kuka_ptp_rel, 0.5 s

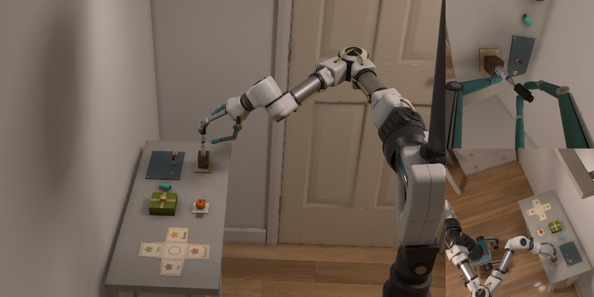R joints 119 80 -119 129 43 -71 84, 638 -448 156, 68 -28 -68, 61 -30 73, 41, tips 0 -47 200, 14 8 200, -15 9 200. Torso joints 287. Base. Camera 502 1375 1301, 3 -83 -56, -100 -4 0

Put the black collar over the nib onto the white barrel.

PTP_REL {A1 -2.21, A2 0.18, A3 -0.64, A4 -0.16, A5 -2.59, A6 1.37, A7 1.46}
GRIP(25.6)
